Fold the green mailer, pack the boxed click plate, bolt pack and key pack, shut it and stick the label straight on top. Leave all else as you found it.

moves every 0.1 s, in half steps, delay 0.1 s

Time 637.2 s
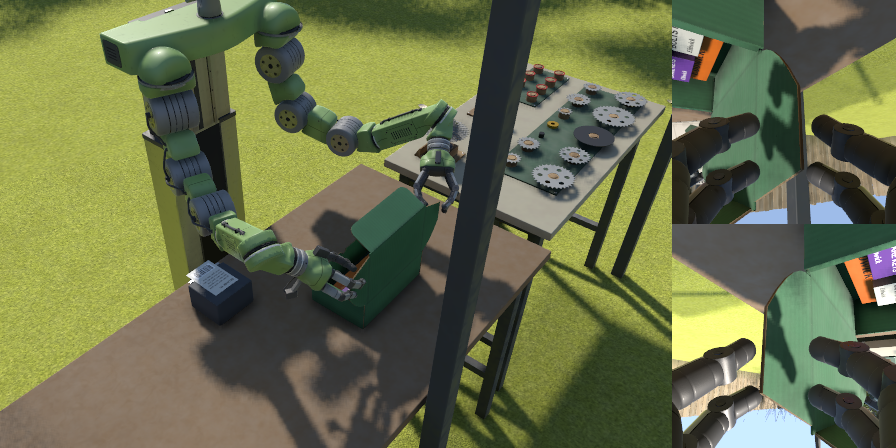C539 R515753516576559527463505593033t518475646i518524646m482524646r482476646e430741562 L569753585491559420599495485032t518524646i518477646m482476645r482523645e512748665

R499506515t500504501i500497501m500497501r500503501 L487506496t500487496i500518494m500518494r500482494
R496500511t500504500i500494499m500494499r500506499 L489502502t500482493i500524490m500525490r500475490
R495498509t500513496i500483494m500484494r500517494 L490498505t500477490i500530484m500531484r500469484
R493500508t500518493i500476490m500477490r500524490 L492498506t500479489i500525484m500529482r500474485
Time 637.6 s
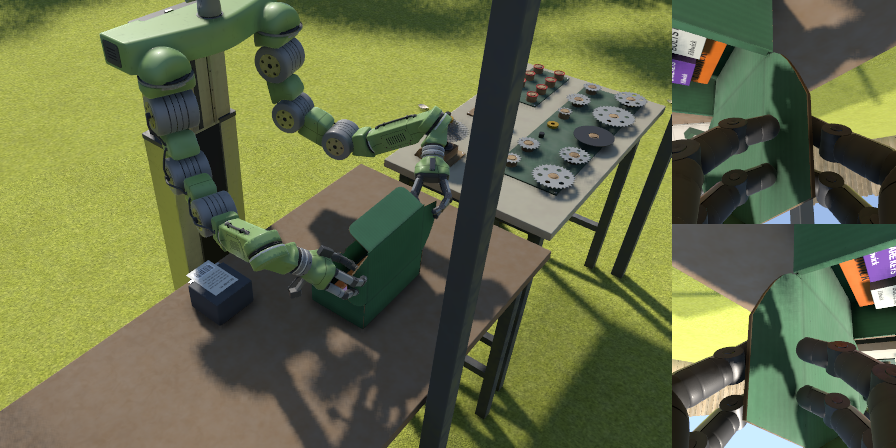C539 R516755519576559527463505593020t518480646i518517645m482517645r482483645e430743565 L567756583492559420599495486004t518514643i518494640m482490642r482507641e509751665

R493498508t500523489i500471484m500471484r500529484 L492496506i500521487r500476486
R493498508t500518490m500472483r500524485 L492498506m500527483r500476485
R493498508t500519489i500478485m500470481r500526483 L492498506t500483491i500522486m500527483
R494498506t500519489i500477484r500527482 L492498504i500523486
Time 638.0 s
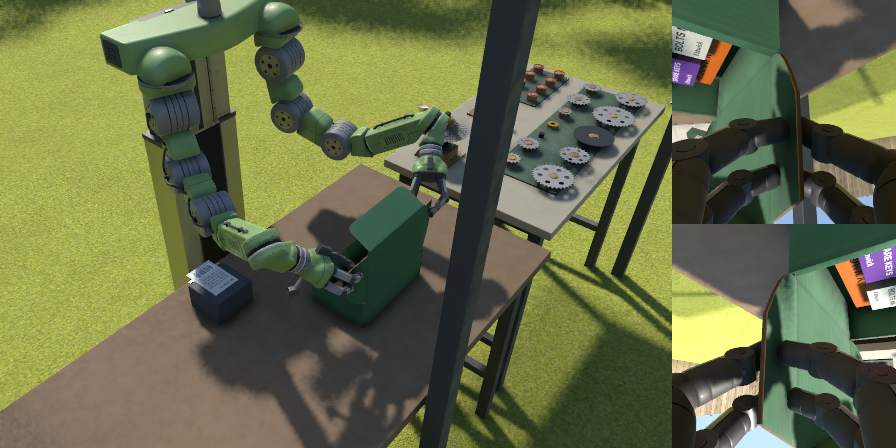C539 R515756520576559527463505593000t518490643i518503640m482508642r482494642e429744566 L565756584491559420599495486000t518510642i518496639m482492641r482506640e508752666

R494498506t500520488i500476483m500470480r500528481 L490498503r500475484
R493498508 L490498505
R495498509 L490498505
R495498509 L490498503
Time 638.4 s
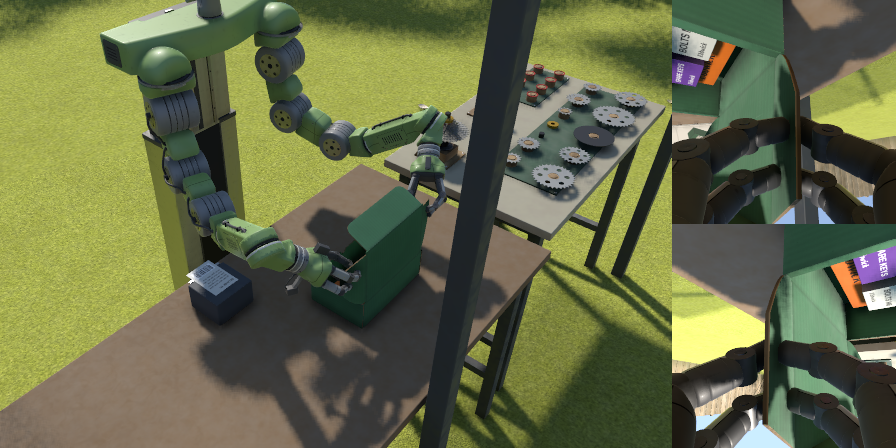C539 R514756521576559527463505593000t519490643i518503640m482507642r482494642e428745567 L564756584492559420599495486000t518510642i518497640m482493641r482506640e507752666

L493498502
hold
hold
R498500512500514500500 L490500499498486499500
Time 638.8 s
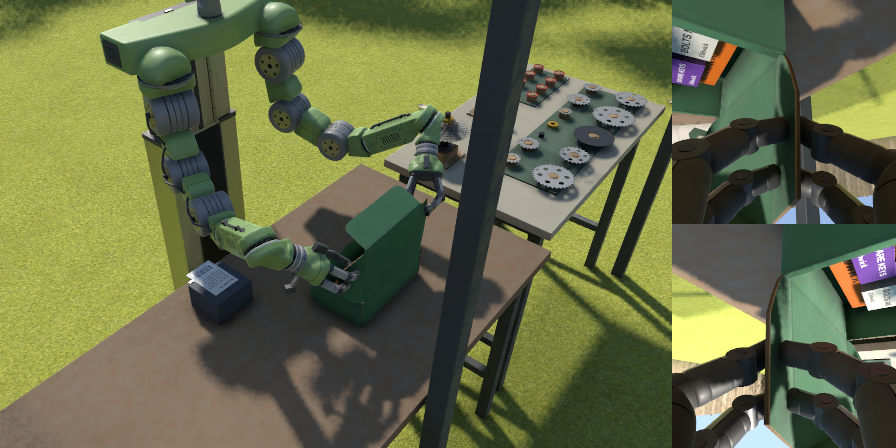C539 R513756522576559527463505593000t519490643i518503640m482507642r482494642e428745567 L563756585492559420599495486000t518510642i518497640m482493641r482506640e506752666

R498500518501528498500 L482500498497472501500i500523484m500526484
R496500524501536496500 L475500500496464501500
R498500525501536496500t500519490i500475483 L475500498496464501500
R500500525501536496500 L478500497496464499500
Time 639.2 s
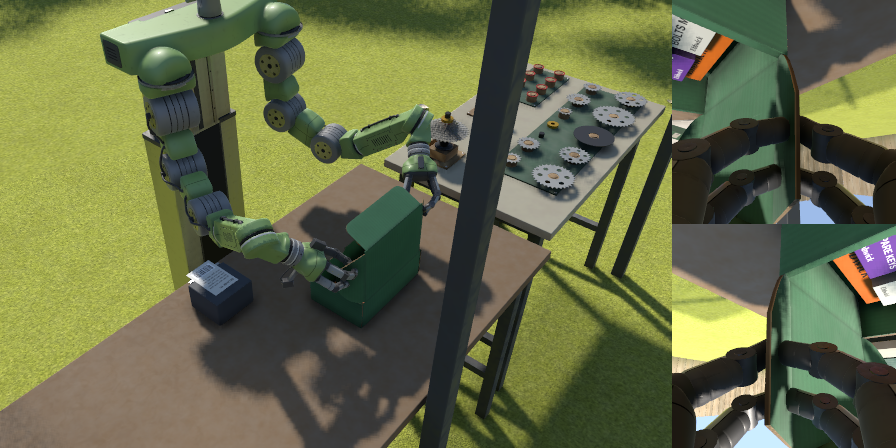C539 R512756524580558514479505598000t519490643i518503640m482506642r482494642e424750575 L561756585504559419600495502000t518510642i518497639m482493641r482506641e499757668

R502500524501536496500 L479500495496464499500
R502500524503536499500 L479500493496464501500
R505498523503536499500 L479498493497464501500
R507498523503536499500 L480498491497464501500
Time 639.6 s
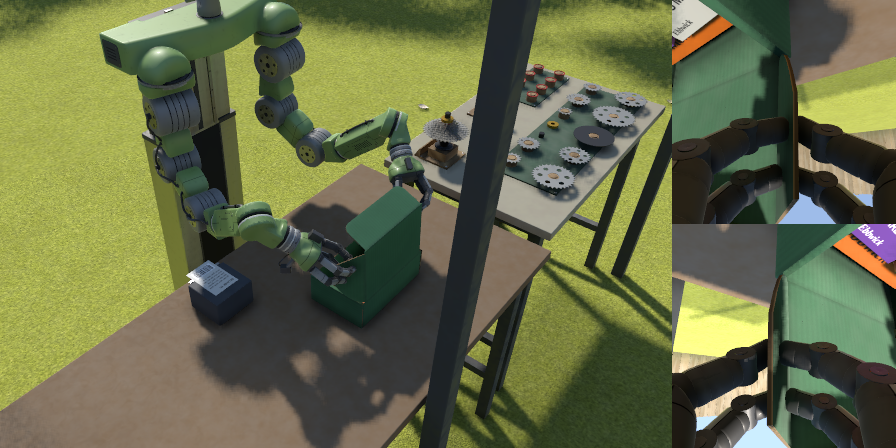C539 R512756527582557494504504600000t519490643i518503640m482506642r482493642e420756586 L558756585525557422596496527000t518510642i518497639m482494641r482507641e489762671

R507498522503536499500 L483498488497464501500
R509498522503536499500 L483498488499464502500
R510498520503534499500 L483498488499466502500
R510498520503534499500 L481498487497466501500
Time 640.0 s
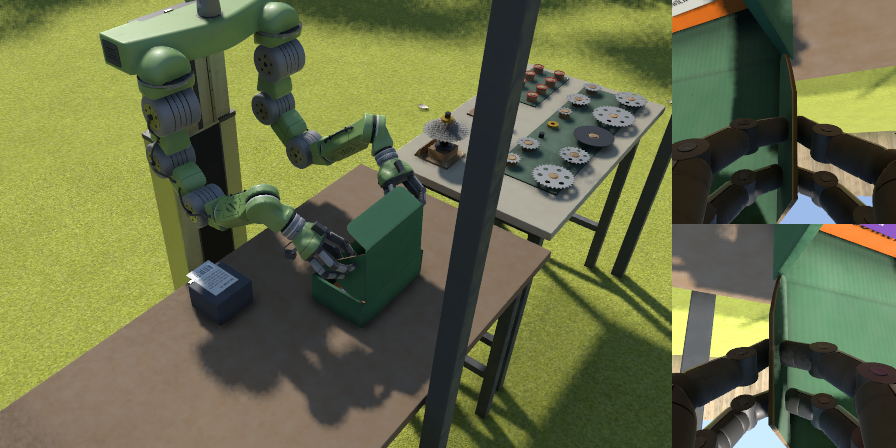C539 R513756530578557474531502595000t519490643i518503640m482506642r482493642e418759594 L556756584543557430586498551000t518510642i518497639m482494641r482507641e482764671

R510498520501536498500 L484498486497464501500
R509498522499536497500 L484498486496464499500t500485492i500524483m500523485r500473483
R509500522499534496500 L484500486496464499500
R509500522500534494500t500518490i500475482m500473481r500530480 L481500487494466498500
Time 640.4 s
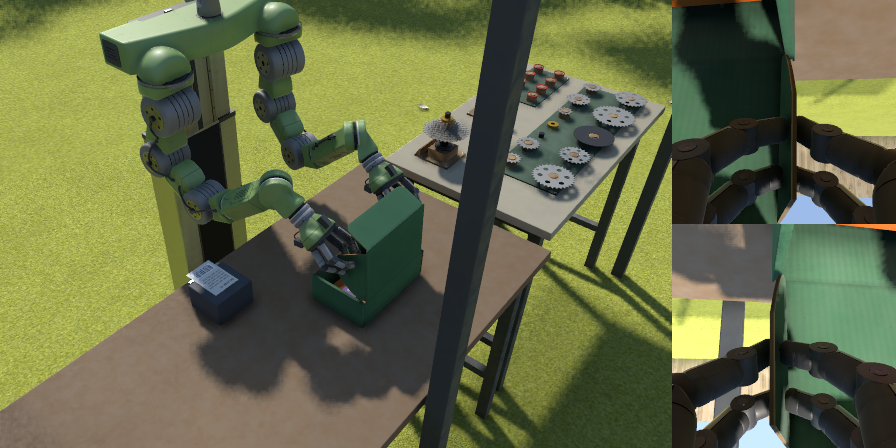C539 R514756532568557453556501583000t519491643i518503640m482505642r482493642e418760600 L553756581561557444568500574000t518510642i518497639m482494641r482507641e478764668

R510502520500534494500 L481500487495466496500
R510502520497536495500 L484500486495464496500
R510500520497532495500 L484500486495466496500
R508500515499520496500 L487500489497480497500
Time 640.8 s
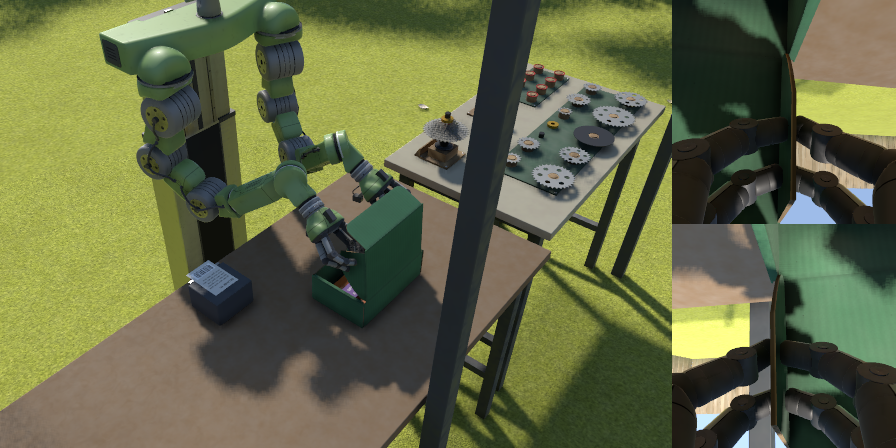C539 R515756535558555439573498568000t519491643i518503640m482505642r482493642e419761603 L551757580572555458549502587000t518510642i518497639m482494641r482507641e476764664

R505498510499508497500
R502498507 L494498498500500500500
hold
R503498505500498500500
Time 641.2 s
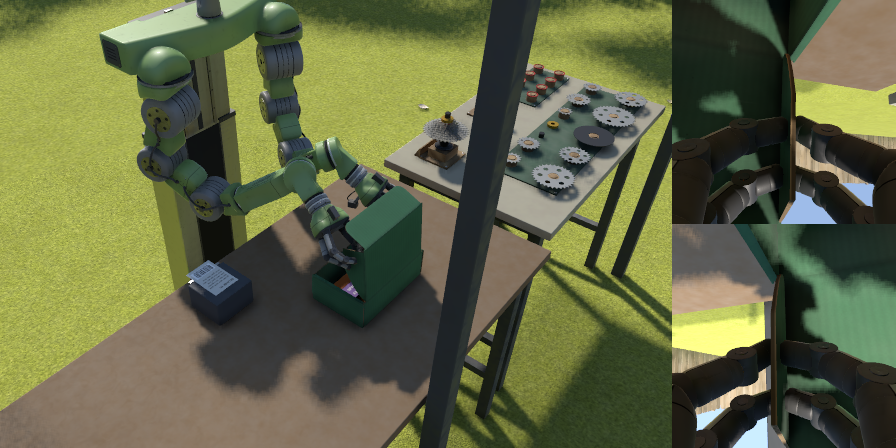C539 R516757536552553433580497560000t519491643i518503640m482505642r482493642e421761604 L550757579577553464541503591000t518510642i518497639m482495641r482507641e475763662

L496498499
hold
R500500506499498497500 L494500500499502497500
R492510512491498489500 L487508506491502489500
R483518520482498479500t499517491i500474482 L478518514484504478500i500525482r500472482
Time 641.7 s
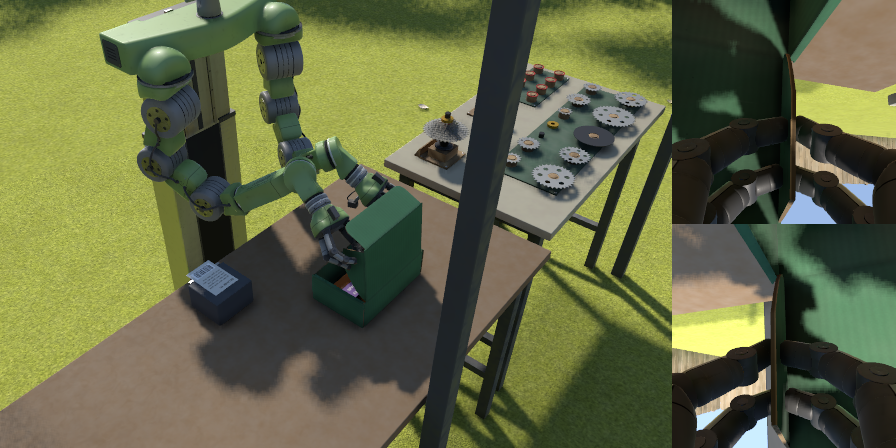C539 R516757536553553434580497560000t519491643i518503640m482505642r482493642e421761604 L550757579577553464540503591000t518510642i518497639m482494641r482507641e475763662

R477526524475496473500 L473524518481504470500
R478528522475496473500 L473526518479504470500
R479530518475494473500 L478528516479504470500
R480532516475494475500 L480530514479506468500
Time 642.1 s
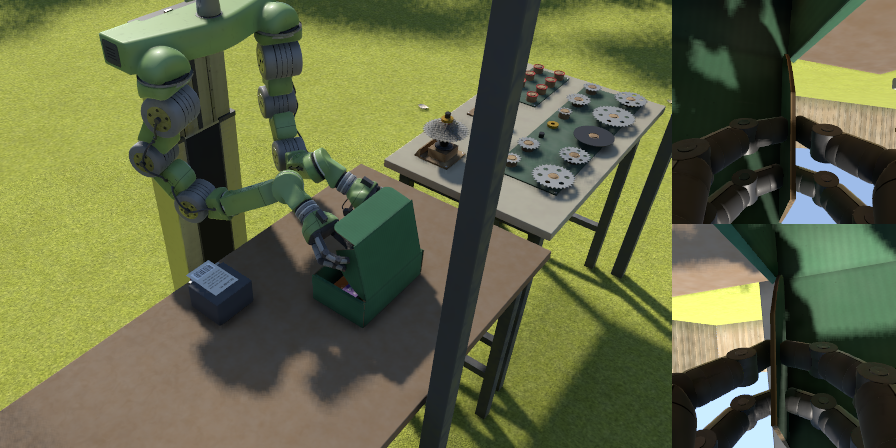C539 R511760539562531428578492562000t518491643i518503640m482506642r482493642e403769611 L546761583585531457543509590000t518510642i518497639m482495641r482507641e467772678

R480534514473492474500 L480532514482508466500
R481536513472492476500 L482532515484510467500t500486493r500472481
R482536511472492476500 L483534513484510467500
R484536511474490476500 L484532511485510470500
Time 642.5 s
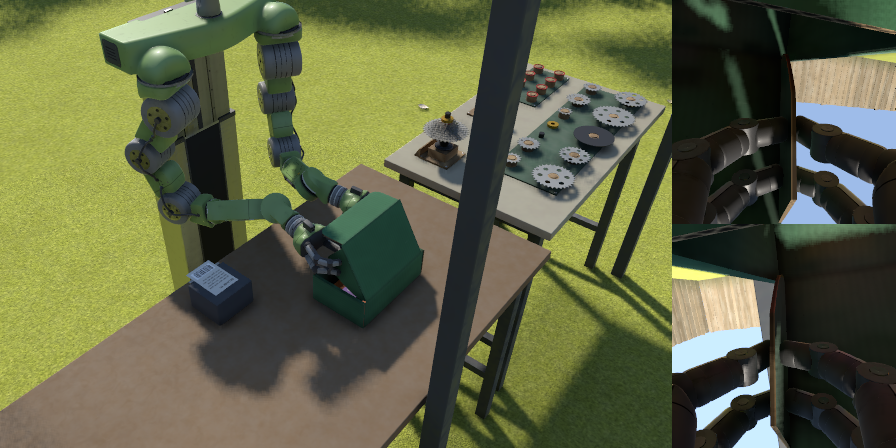C539 R507766542568506427573490567000t518490643i518503640m482506642r482493642e392774615 L543766586587507450549510587000t519510642i518497639m482495641r482507641e463776690

R492524510484492486500 L487522506490508480500
R497512508
Li500525481m500522486
R501504504
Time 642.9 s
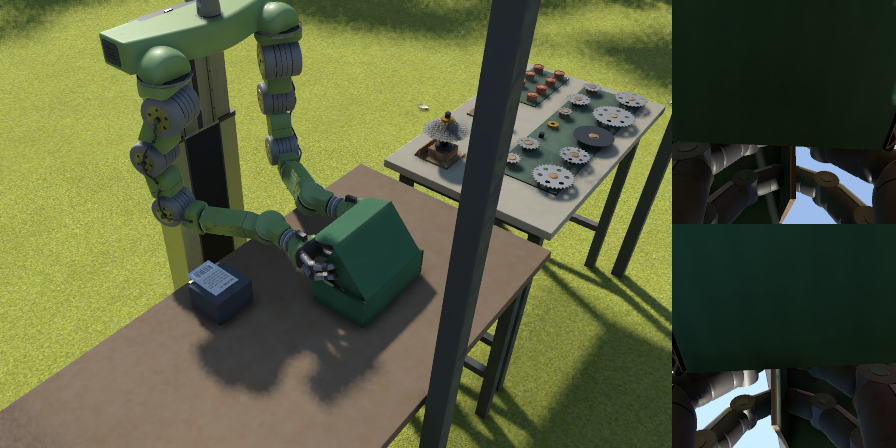C539 R505769543571494429570490571000t518490643i518503640m482505642r482493642e390777616 L541770588585494447553510584000t519510642i518497639m482495641r482508641e462778693

Lt500489495i500520487m500517490r500477487
Ri500474481 Lt500496498i500507496m500506497r500492496
Lt500501500i500500501m500499500r500500501
Lt500501500i500499500m500499500r500501500
Lt500501500i500499500m500498500r500501500
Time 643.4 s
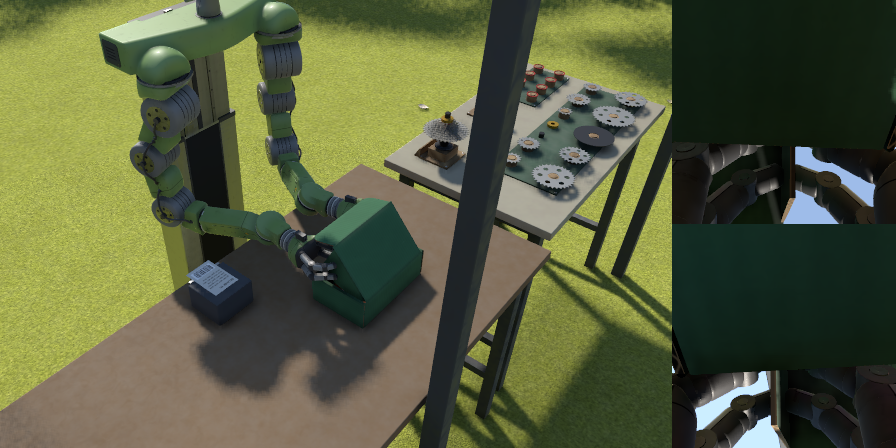C539 R505769543571493429570490571000t518490643i518503640m482506642r482493642e390777616 L541770587585494447553510584001t519512643i518495641m482494642r482510642e462778693

Lt500502500i500498499m500498500r500501499
Lt500506501i500491502m500491502r500505501
Lt500511502i500486504m500487503r500510503
Lt500513503i500486505m500487503r500513504
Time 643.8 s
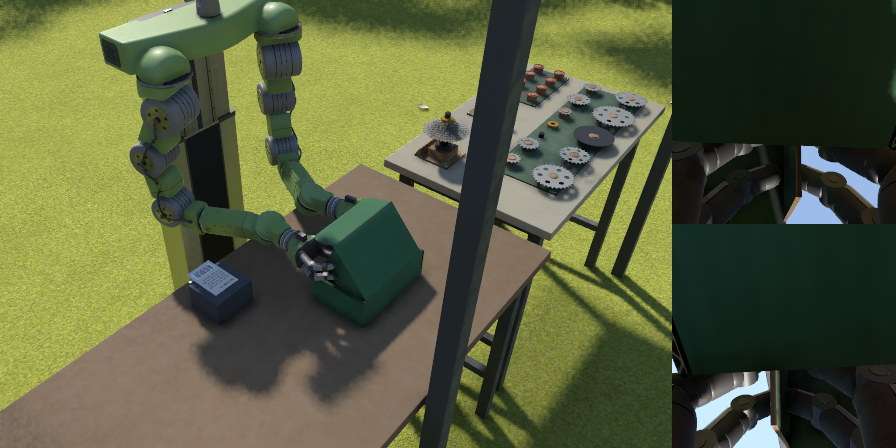C539 R505769543571494429570490571000t518490643i518503640m482506642r482493642e390777616 L541770587585494447553510584015t519519644i518488642m482486643r482516643e462778693

Lt500512503i500489504m500490503r500513504
Lt500506502i500493503m500494502r500506502
Lt500499500i500495501m500496501r500501500
Lt500496500i500497501r500498500
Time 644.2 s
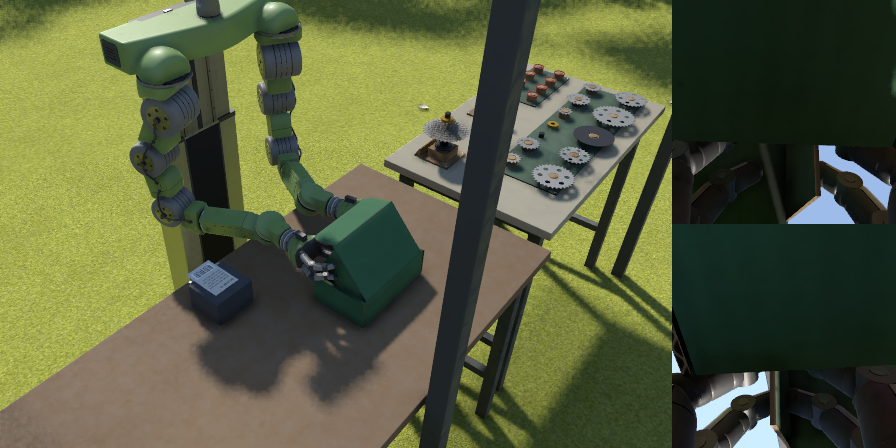C539 R505769543571493430570490571000t518490643i518503640m482506642r482493642e390777616 L541770587585494447553510584036t519529647i518477646m482477646r482527647e462778693

hold
Rt500516492i500474480m500472480
L496500507501502498500t500501500i500499500m500498500r500501500
L480500529508510496500t500501500i500499500
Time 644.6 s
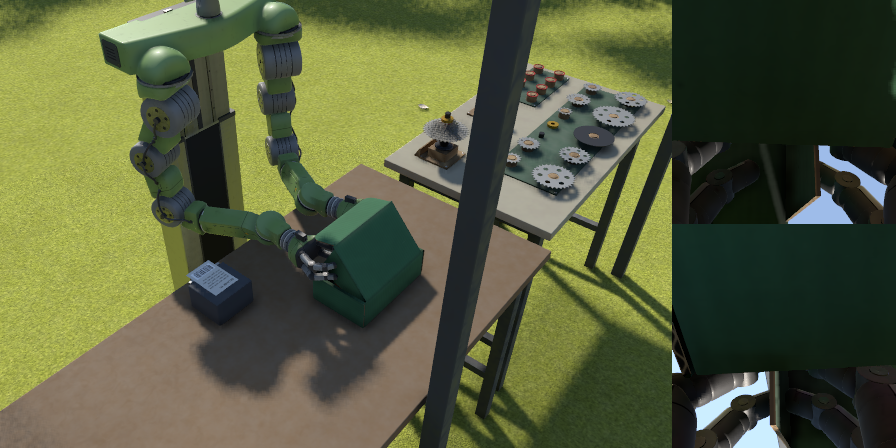C539 R506769543571493430570490571000t518490643i518503640m482506642r482493642e390777616 L541770587584494447554510584035t519525647i518475647m482475646r482525647e462778693

L462500555512518496500t500502500i500497500m500497500r500503500
L445496564506514508500t500502500
L437490557498504525500t500502500i500497500m500498500r500502500
L431482547490492541500t500503500i500497500m500497500r500503500
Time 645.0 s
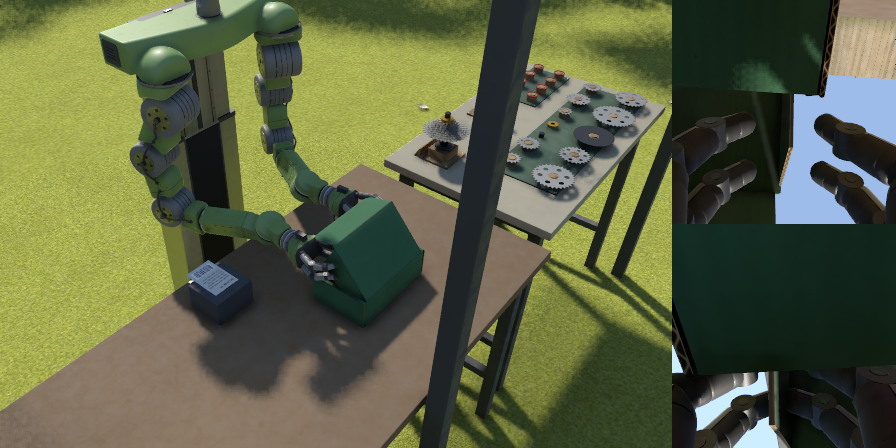C539 R506769543571493430570491571000t518490643i518503640m482506642r482493642e390777616 L532769597580499439560507579039t519527647i518473647m482472646r482528647e457775706

L429480541485486552500
L425480540483484556500t500505500i500495500m500495500r500505500
L430480538483482557500t500502500i500498500m500498500r500502500
L446472516485480558500t500504500i500495500m500495500r500505500
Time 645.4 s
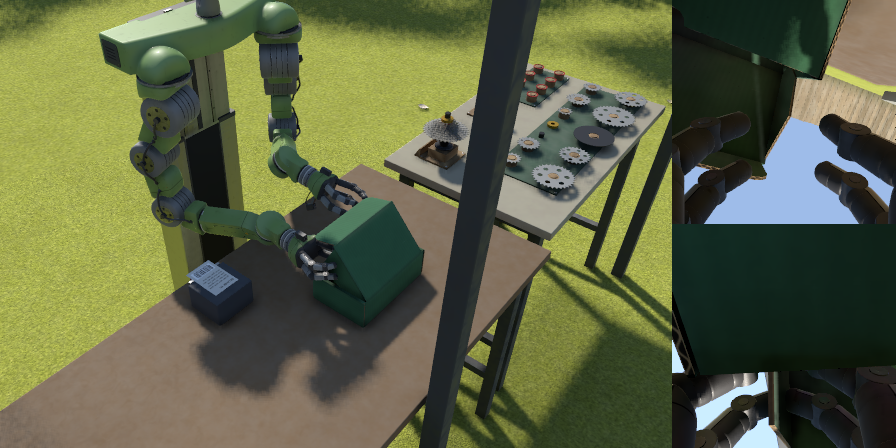C539 R506769543571493430570491571000t518490643i518503640m482506642r482493642e390777616 L517766606581522445546535582047t519532647i518469647m482469646r482531647e462770715

L466464488488480559500t500502500i500498500m500497500r500503500
L488454460490480560500t500504500i500496500m500495500r500504500
L502448444490480560500t500502500m500498500
L509442436491480558500t500504500i500496500m500496500r500504500
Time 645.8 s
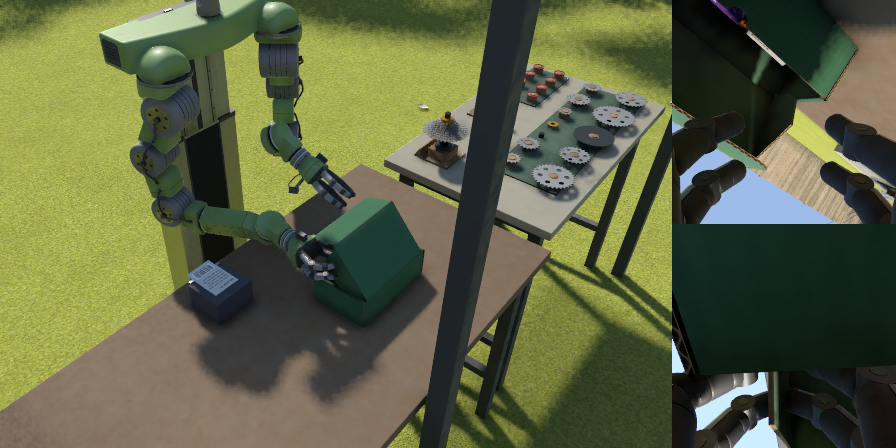C539 R506769543571493430570491571000t518490643i518503640m482506642r482493642e390777616 L512759603573550453515555582054t519535647i518465647m482465646r482535647e464770701

L509442436493482559500m500498500r500502500
L512442434492482561500t500504500i500496500m500496500r500504500
L511442436490482560500t500502500
L512444439491482558500t500503500i500497500m500496500r500504500
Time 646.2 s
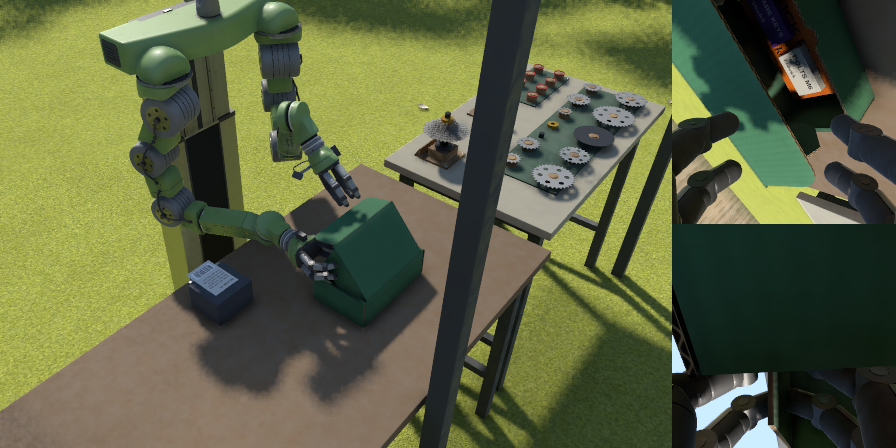C539 R506769543571493430570491571000t518490643i518503640m482506642r482493642e390777616 L514747588550576458475559577062t519539647i518461647m482461646r482539647e470755665

L512448441491484558500i500497500
Re500502500 L514462446493484559500t500503500i500496500m500497500r500503500e550406445
Re500504500 L516480453497486560500i500497500e556424452
Re500506500 L522504461503488560500t500504500i500496500m500496500r500504500e559436463
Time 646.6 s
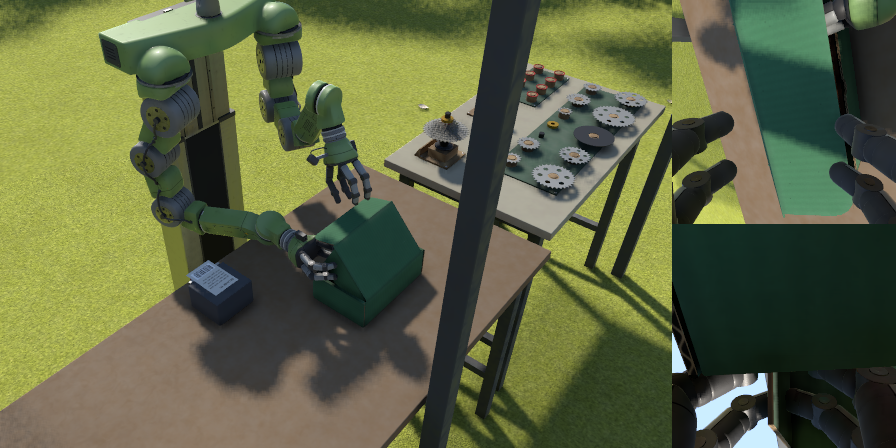C539 R505769543571494430570491571000t518490643i518503640m482506642r482493642e390777616 L516739577524588459447547570068t519542647i518458647m482458646r482542647e477739655

Re500506500 L524520466505490561500t500503500i500498500m500497500r500503500e560442472
Re500506500 L525530468507490561500t500505500i500496500m500495500r500505500e561448476
Re500506500 L527532471507492561500t500502500i500498500m500497500r500503500e564454473
L527534471507492561500t500504500i500495500m500495500r500505500
